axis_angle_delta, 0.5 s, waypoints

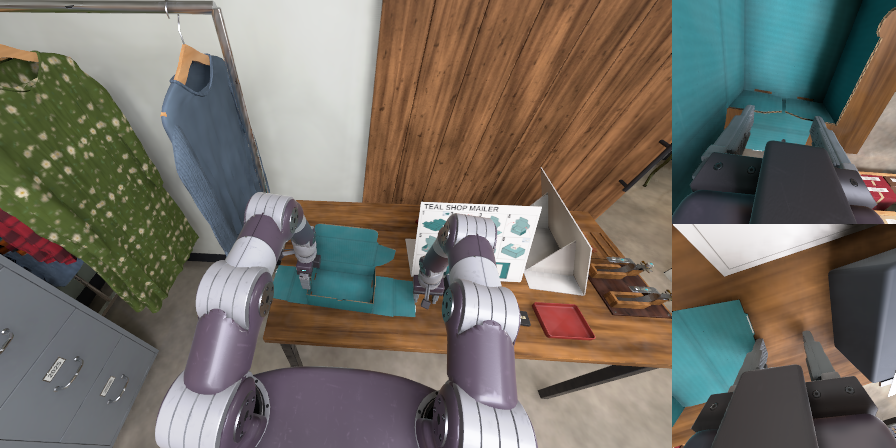R 474 -288 18, 0 -14 -99, -9 -99 14, 53. L 504 137 81, 0 0 -100, -100 8 0, 81. Base. Camera 19 3 905, 67 5 -74, 7 -100 0

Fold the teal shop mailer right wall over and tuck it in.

right position: 0.2 2.0 3.2; rotation: 0.84 -0.15 0.52 0.2; gripper: 5.5
left position: -0.1 -0.1 -0.9; rotation: -0.33 -0.71 0.62 0.4; gripper: 8.1
base: 0.0 0.0 0.0
